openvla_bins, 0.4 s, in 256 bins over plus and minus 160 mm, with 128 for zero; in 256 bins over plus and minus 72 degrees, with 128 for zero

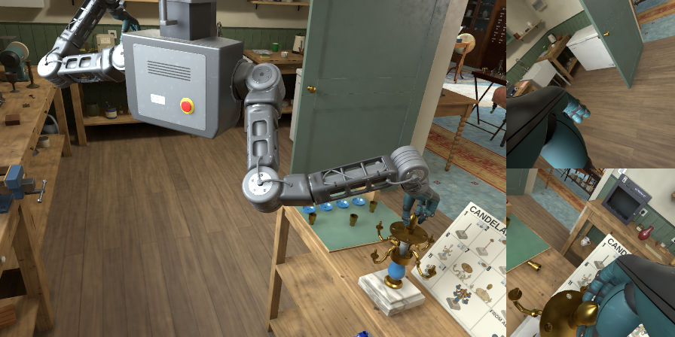R 441 142 1042, -6 89 45, 87 -17 46, 29, tips 15 24 124, 24 69 125, 6 69 125, -10 40 64. L -515 -535 1599, -6 89 46, -43 39 -81, 96, tips 15 12 123, 21 -106 124, 4 -106 125, -13 -107 122. Base. Camera 861, 6 -89 -46

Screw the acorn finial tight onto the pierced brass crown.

129 128 127 133 59 93 80 128 128 128 128 129 128 128 128 128 128 128 128 128 128 128 128 128 128 255 128 128 128 128 128 128 128 128 128 128 128 128 128 128 128
